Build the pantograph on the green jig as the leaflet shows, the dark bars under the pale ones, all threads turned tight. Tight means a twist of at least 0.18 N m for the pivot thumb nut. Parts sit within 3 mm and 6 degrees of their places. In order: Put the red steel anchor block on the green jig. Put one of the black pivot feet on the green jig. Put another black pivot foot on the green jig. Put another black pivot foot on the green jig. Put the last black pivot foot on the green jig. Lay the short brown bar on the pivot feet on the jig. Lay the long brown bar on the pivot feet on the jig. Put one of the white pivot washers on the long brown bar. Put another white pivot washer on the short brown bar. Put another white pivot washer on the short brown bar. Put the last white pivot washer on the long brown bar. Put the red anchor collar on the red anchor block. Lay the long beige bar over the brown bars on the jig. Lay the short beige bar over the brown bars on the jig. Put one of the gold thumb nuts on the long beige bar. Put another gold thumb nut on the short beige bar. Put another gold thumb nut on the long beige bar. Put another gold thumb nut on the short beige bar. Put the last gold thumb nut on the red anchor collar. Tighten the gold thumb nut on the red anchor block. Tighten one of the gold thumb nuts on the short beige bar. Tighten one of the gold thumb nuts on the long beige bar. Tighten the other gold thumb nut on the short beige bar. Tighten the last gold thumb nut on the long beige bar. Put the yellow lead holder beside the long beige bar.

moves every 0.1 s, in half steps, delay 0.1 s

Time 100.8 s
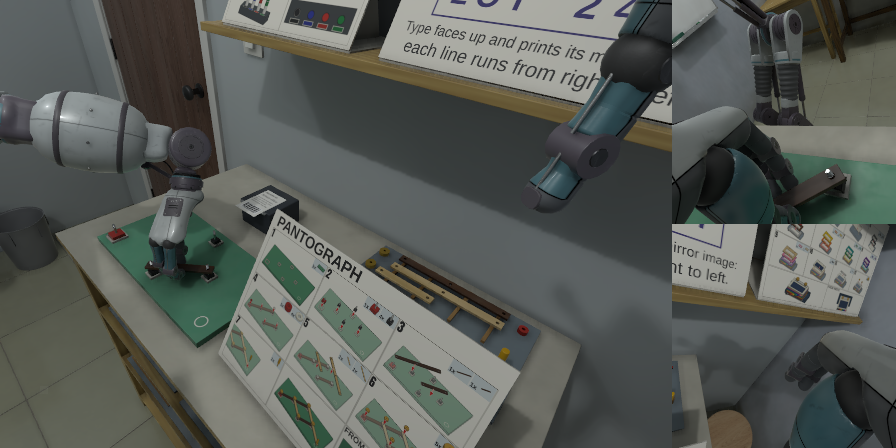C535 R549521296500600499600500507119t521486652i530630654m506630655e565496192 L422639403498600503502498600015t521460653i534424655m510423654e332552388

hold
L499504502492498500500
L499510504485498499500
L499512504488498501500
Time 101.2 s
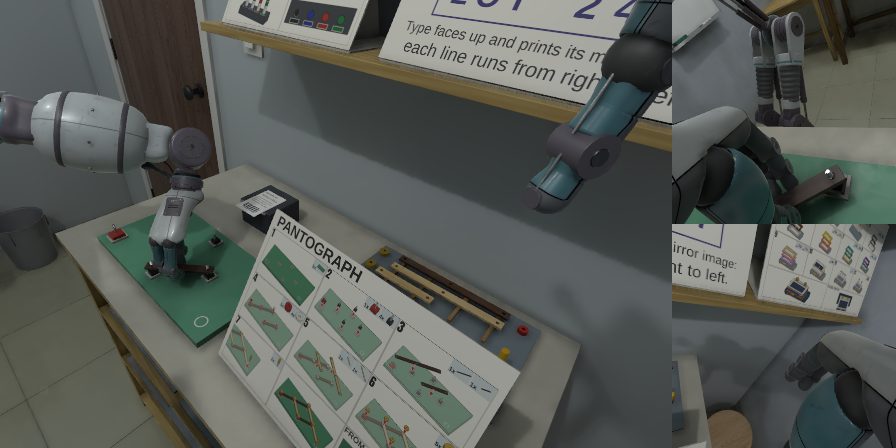C535 R549521296500600500600500507119t521486652i530630654m506630655e565496192 L422639403498600499501501600015t521460653i534424655m510423654e332552388

L500510502
L500506500500500500500
hold
L500502500
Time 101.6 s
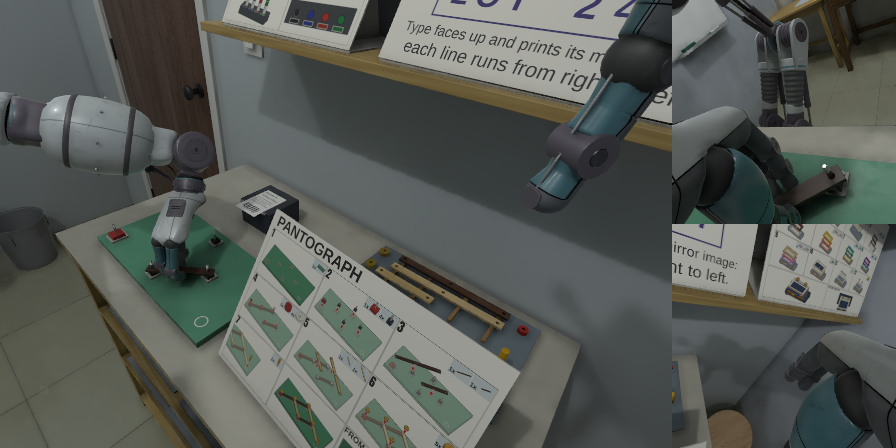C535 R549521296500600499600500507119t521486652i530630654m506630655e565496192 L422641404497600496500504600015t521460653i534424655m510423654e334552390

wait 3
Lt501495499i499503499m499502500
Lt500501500i500501500m500501500
Li500499500m500499500
hold
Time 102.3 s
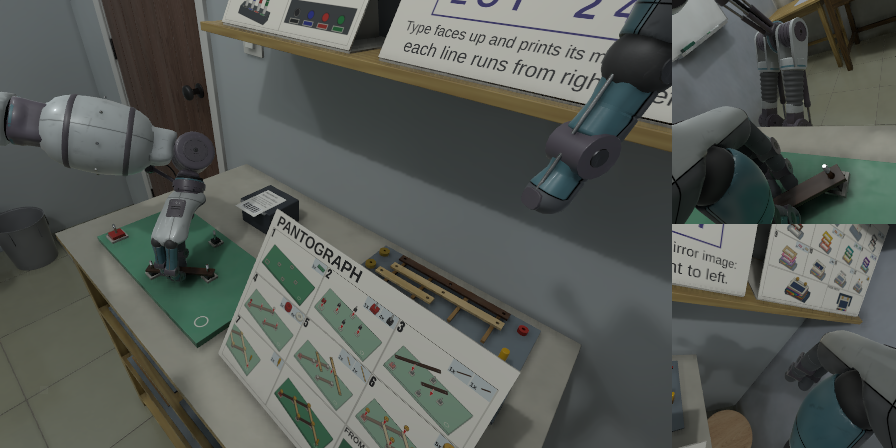C535 R549521296500600500600500507119t521486652i530630654m506630655e565496192 L422641404498600496500504600017t521461653i534424655m510423655e334552390

Lt500501500i500499500m500499500
Li500498500m500498500
Lt500505500i500494500m500495500
hold
Lm500498500
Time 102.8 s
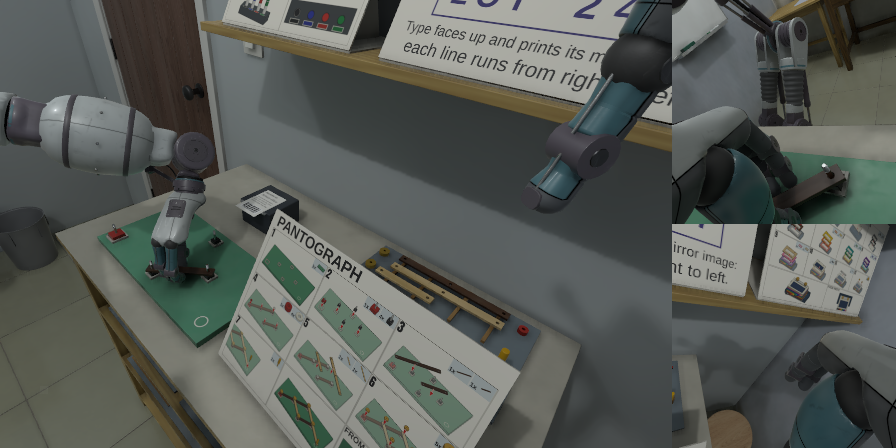C535 R549521296500600500600500507119t521486652i530630654m506630655e565496192 L422642404498600496500504600022t521463653i534421655m510420655e334552390

Lt500501500i500500499
L500490500m499501500
L500472500
L513454501500494500500
L531446503500486500500
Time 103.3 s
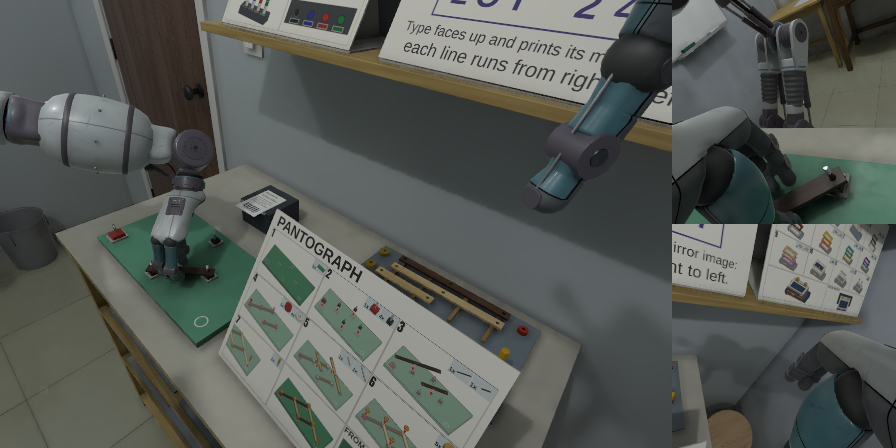C535 R549521296500600499600500507119t521486652i530630654m506630655e565496192 L422639404498600496501504600028t521467653i534418654m509418655e333551389

L563450506498474500500
L595460511498458499500
L620472513500448498500
L629480515500444498500
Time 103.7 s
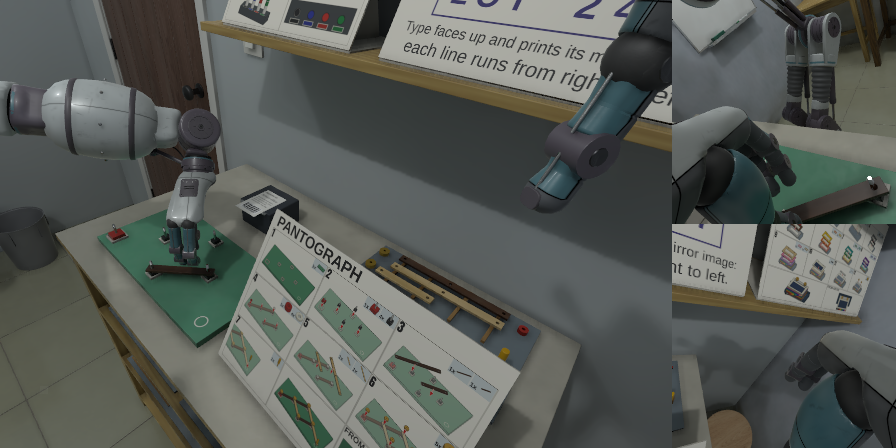C535 R549521296500600500600500507119t521486652i530630654m506630655e565496192 L434629405498600495482505598028t521467653i534418654m509418655e337551391

L632488513500442498500
L632492513499442496500e551492527
L632492513501442496500e551486525
L634490512501444496500
